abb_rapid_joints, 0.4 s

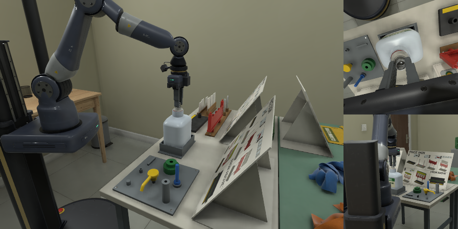R joints -2 39 73 0 68 28, 568 20 210, 0 0 -100, 43 90 0, 20. Torso joints 549. Camera 558 -749 450, -2 93 -35, 100 2 0
MoveAbsJ [-2.1,39.0,72.6,0.3,68.4,27.6], vmax, fine, tool0;
g_MoveTo 20.5;
Set_torso [548.6];

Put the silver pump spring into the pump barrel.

MoveAbsJ [-2.0,39.4,73.1,0.3,67.6,27.6], vmax, fine, tool0;
g_MoveTo 35.5;
